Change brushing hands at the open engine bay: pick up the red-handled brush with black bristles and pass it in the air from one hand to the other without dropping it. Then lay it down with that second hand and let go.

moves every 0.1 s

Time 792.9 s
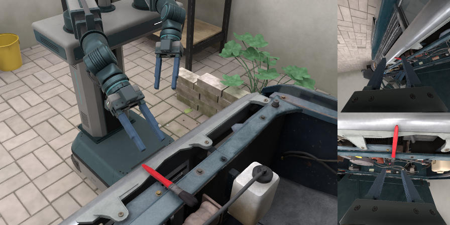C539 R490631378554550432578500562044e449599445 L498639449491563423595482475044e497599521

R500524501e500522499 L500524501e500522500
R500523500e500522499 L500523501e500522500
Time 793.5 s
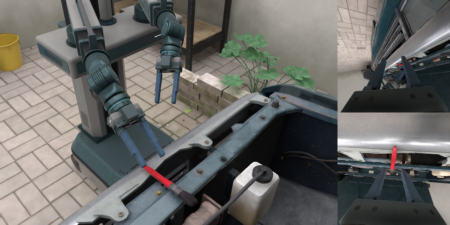C539 R490644378554549432578500562044e449613445 L498652449491561421595482475044e497613522

hold
hold
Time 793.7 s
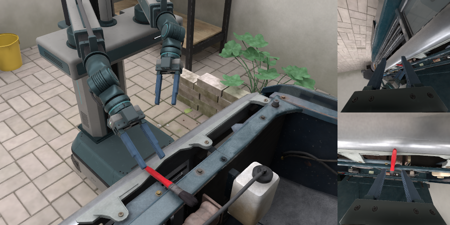C539 R490645378554549432578500562044e449614445 L498653449491561421595482475044e497614522

R500502501502500501500
R499507501504500503500
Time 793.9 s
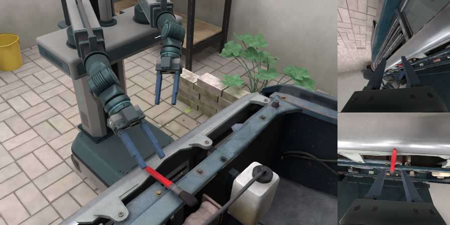C539 R490646378554550432578500562044e449614445 L498653449491561421595482475044e497614522

R499513500506500505500
R499518500508500506500
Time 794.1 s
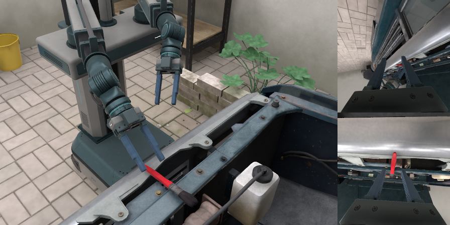C539 R490649378552555434578500562044e450614443 L498653449491561422595482475044e497614522

R500520500510500507500
R500519501509500507500
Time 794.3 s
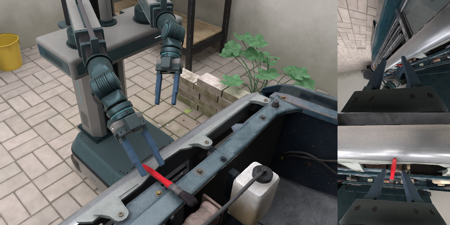C539 R490653378549562439578500562044e452614440 L498653449491561422595482475044e497614522

R500514501507500506500
R499508501505500504500
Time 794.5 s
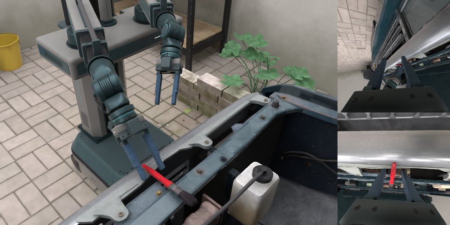C539 R490655378547566441578500562044e453614439 L498653449491561422595482475044e497614522

R500499500500500500500
hold
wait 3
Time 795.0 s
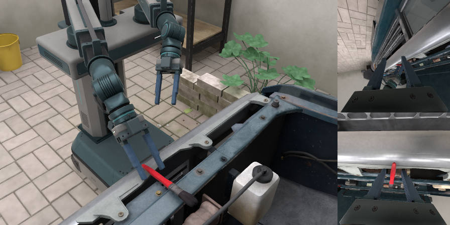C539 R490655378547566441578500562044e453614439 L498653449491561421595482475044e497614522

R502497498499500499500
R504496496
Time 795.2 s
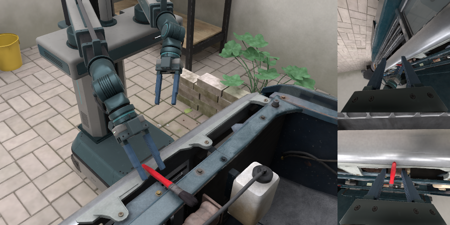C539 R491655377547565440578500562044e453614439 L498653449491561422595482475044e497614522

R504497496
R504499496
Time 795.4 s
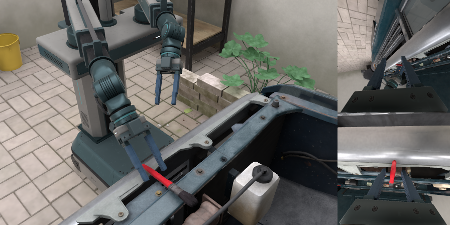C539 R492655376547565440578500562044e454614438 L498653449491561422595482475044e497614522

R503501496501500501500
R502502498502500501500
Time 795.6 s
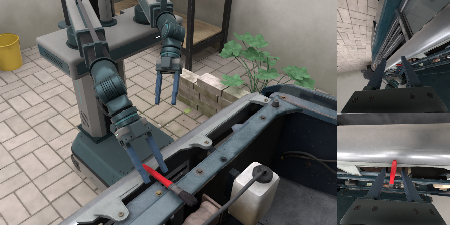C539 R492656375547566441578500562044e455614437 L498653449491561422595482475044e497614522

R501501500501500501500
hold
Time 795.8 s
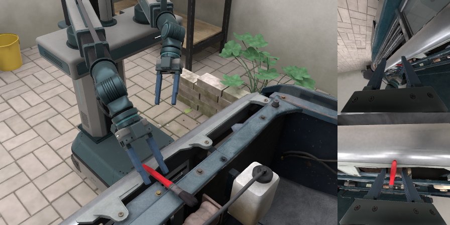C539 R492656375546567442578500562044e455614436 L498653449491561422595482475044e497614522

hold
R500498501500500500460
R500498501500500500460
R500498501500500500460
hold
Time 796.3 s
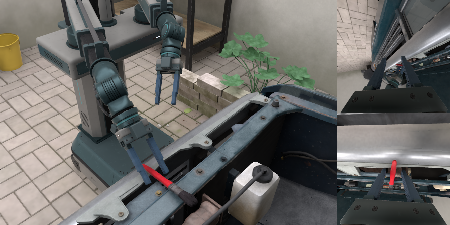C539 R493656375546567442578500562044e455614436 L498653449491561422595482475044e497614522

hold
R499499501500500500467
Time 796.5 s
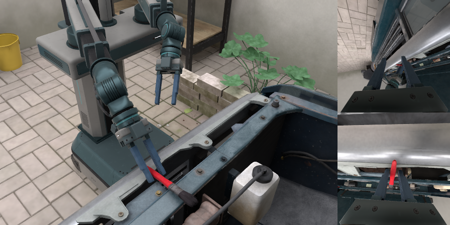C539 R493656375546567442578500562018e455614436 L498653449491561422595482475044e497614522

hold
hold
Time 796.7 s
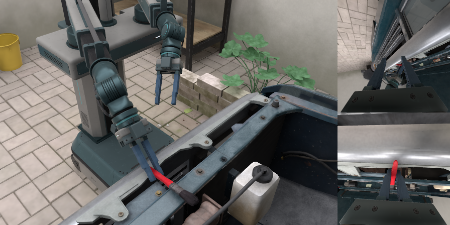C539 R492656375546567442578500562013e455614436 L498653449491561422595482475044e497614522

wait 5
R500498501
hold
hold
R500496501 L500497501
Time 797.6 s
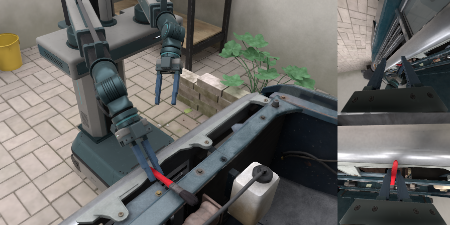C539 R492656375546567442578500562013e455614436 L498653449491561422595482475044e497614522

R500490501e500492500 L500491501e500492500
R500482501e500484500 L500483501e500484500
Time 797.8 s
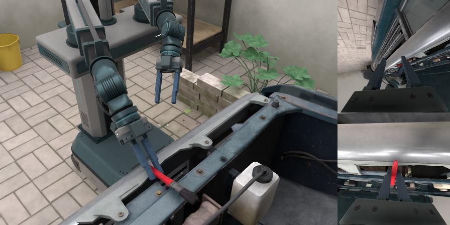C539 R492654375546567442578500562013e455613436 L498651449491561422595482475044e497613522

R500475501e499479501 L500475501e500479501
R500470501e498478503 L500470501e500478503
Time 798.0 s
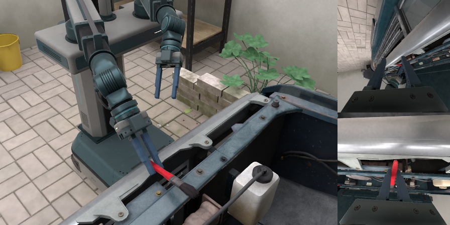C539 R492649375547566441578500562013e455608436 L498645449491561421595482475044e497608522

R500470501e498478503 L500471501e500478503
R500471502e498478502 L500472501e500478502
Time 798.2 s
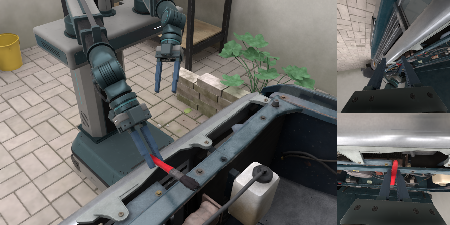C539 R492643375547565441578500562013e455603436 L498640449491560421595482476044e497603522

R500472501e499478501 L500473501e500478501
R500473501e499478500 L499474501e500478501
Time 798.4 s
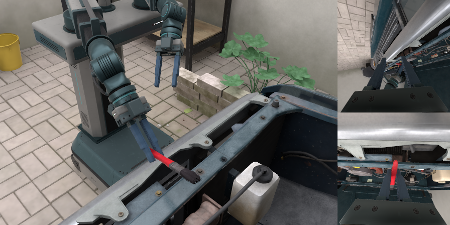C539 R493638375547565441578500562013e455598437 L498634449491560420595482476044e497598522

R499478501e501478498 L499479501e499478499
R499486501e501484498 L500486501e500484498
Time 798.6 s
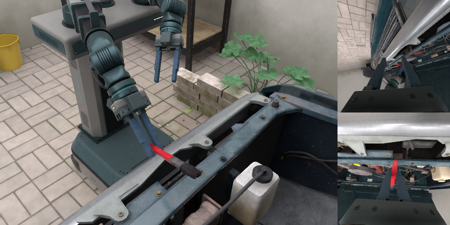C539 R492634375547566441578500562013e455593436 L498630449491561421595482475044e497593522

R500494501
hold
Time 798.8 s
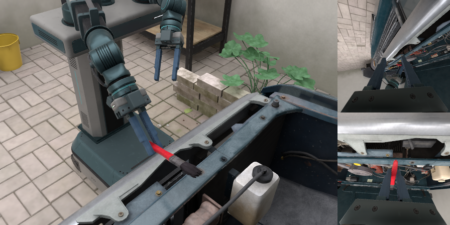C539 R492633375546567442578500562013e455591436 L498630449491562422595482475044e497591522

hold
hold
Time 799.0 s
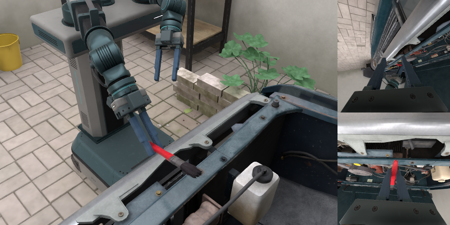C539 R492634375546567442578500562013e455591436 L498630449491561422595482475044e497591522

R500498502499497501500 L499498501499501499500
R500498504497494502500 L499498499499503498500
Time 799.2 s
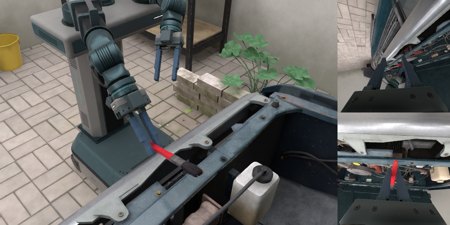C539 R492633376548567442576501565013e455592436 L498630448491561421595481474044e497592522

R500497507495490504500 L500497497498505496500
R499497509494486506500 L500496495498507494500
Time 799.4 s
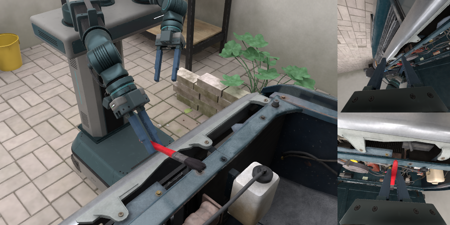C539 R492633377550566444571507571013e454592436 L498630447490560421593477471044e497592521

R499497511494484506500 L499495492497508492500
R499497514493484506500 L499495490496509491500
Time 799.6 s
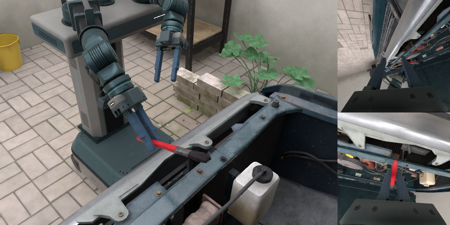C539 R492633379553566447561514578013e452591436 L498629445489560420589470465044e498591519

R499498516493484506500 L499495488496510491500
R498498517493484505500 L500495487496511491500
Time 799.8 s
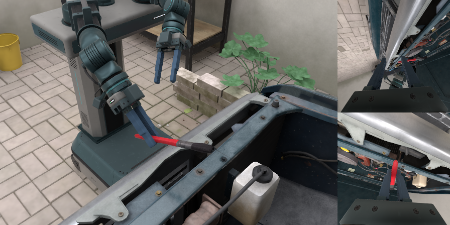C539 R492633383557566450550520584013e450591438 L498628442486558420584463459044e499591517

R498497517493484505500 L500495485496511491500
R498498517492484505500 L500495485496510491500
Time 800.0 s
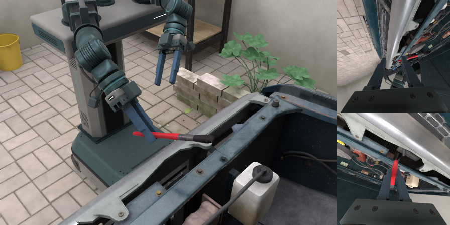C539 R491633386560565454539527588013e448591439 L498627439484557420577457454044e500591514

R498498517492484505500 L499495485495509490500
R498497517492485504500 L499495485495510490500
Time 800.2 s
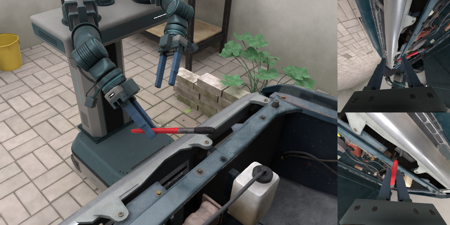C539 R491632390563565457527533590013e446591441 L498627435483556419570449450044e501591511

R498497517492485504500 L499495485495510491500
R498498517492484504500 L500495485495510491500
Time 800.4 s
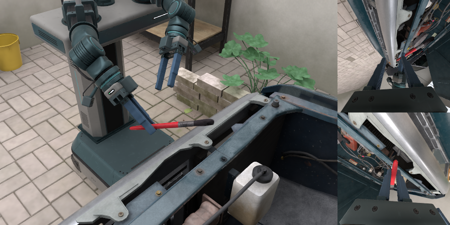C539 R491632393565565460516540591013e444591442 L498626432480555419563443446044e503591507

R498498518491484504500 L500495485495510491500
R498498518491484504500 L499494485495509491500
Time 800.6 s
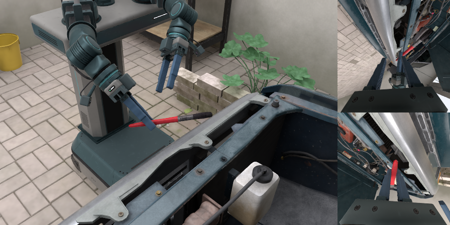C539 R490632397568564464503546589013e442591444 L498625428478554419554437444044e504591504

R498498518491484504500 L499494486495508492500
R498498517491484503500 L499495487495508492500
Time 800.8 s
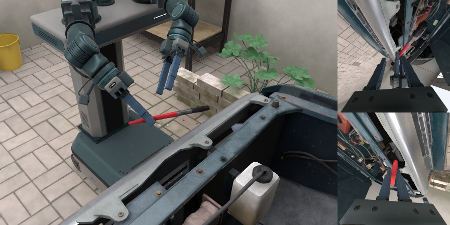C539 R490632401570564468491552585013e441591445 L498624425476552418547432443044e505591501

R498497516491485503500 L500496488496506494500
R498497515491485502500 L500497489498504497500
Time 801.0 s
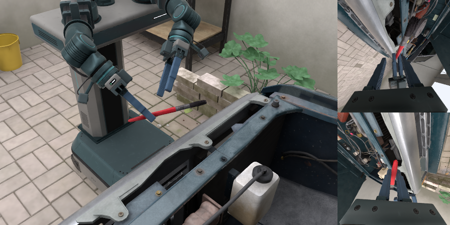C539 R489632404572564472481557580013e439591446 L498624422475551418541429443044e506591498

R498498513491484502500 L500498492499502498500
R499498511492485502500 L500498494
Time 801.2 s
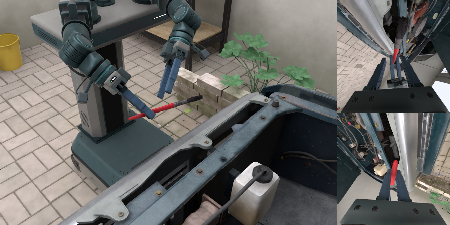C539 R489632406574563477470562573013e438592446 L498624420475551418540428443044e506592495

R499498507494489502500 L500498497
R500498505495492501500 L500498498
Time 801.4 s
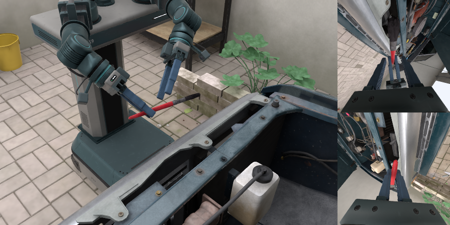C539 R489631407575563479465564568013e437592445 L498624419475551418540428443044e506592494

R500498503
hold
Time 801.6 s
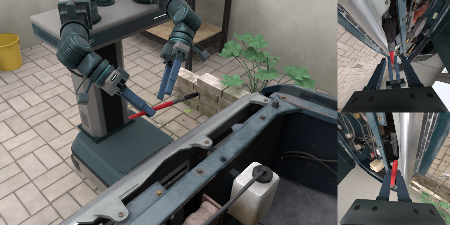C539 R489631408575563480463565566013e437592445 L498624419475551418540428443044e506592494

hold
hold
L501500499501500500500
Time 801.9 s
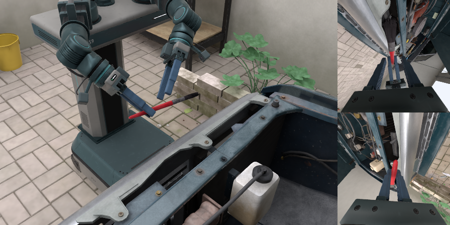C539 R489631408575563480463565566013e437592445 L498624419475551418540428443044e506592494

L502503497502500499500
L503507493504500498500
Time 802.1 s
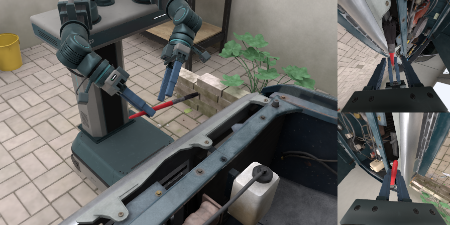C539 R489631408575563480463565566013e437592445 L499625418475553419539429441044e507592493

L502510490506499498500
L500511489507499498500
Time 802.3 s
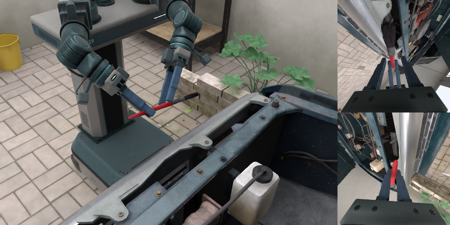C539 R489631408575563480463565566013e437592445 L499628415476557422539432438044e507592489

L498510490506500498500
L498507493505500498500
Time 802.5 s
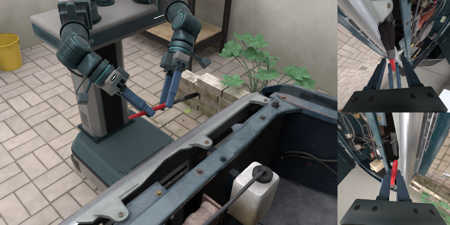C539 R489631408575563480463565566013e437592445 L499630413477561424538434435044e506592485

L498505496503500499500
hold
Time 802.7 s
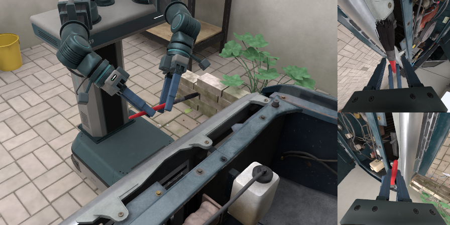C539 R489631408575563480463565566013e437592445 L498631412477563425538435434044e506592483

hold
L500499501500500500500
L500499501500500500460
L500498501500500500460
L500498501500500500460
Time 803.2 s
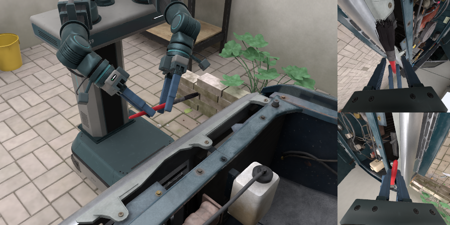C539 R489631408575563480463565566013e437592445 L498631412477563426538435434044e506592482

hold
hold
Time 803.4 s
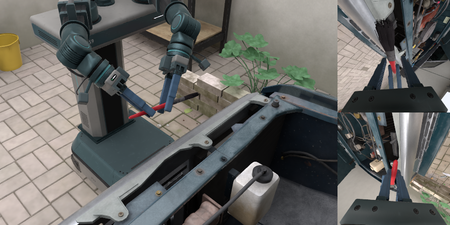C539 R489631408575563480463565566013e437592445 L498631412477563426538435434036e506592482

L500498502500500500464
hold
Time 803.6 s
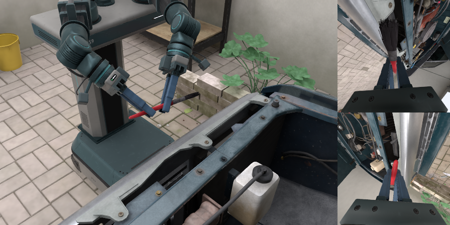C539 R489631407575563480464565567013e437592445 L498631412477563426538435434016e506592482

hold
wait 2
R500499502499499501531
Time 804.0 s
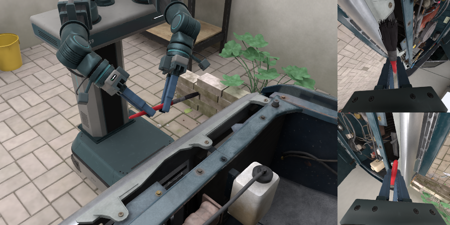C539 R489631407575563480464565567013e437592445 L498631412477563426538435434016e506592482

hold
hold
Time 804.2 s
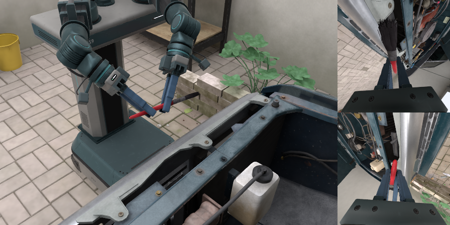C539 R489631407575563480463565566027e437592445 L498631412477563426538435434016e506592482

R499499502
hold
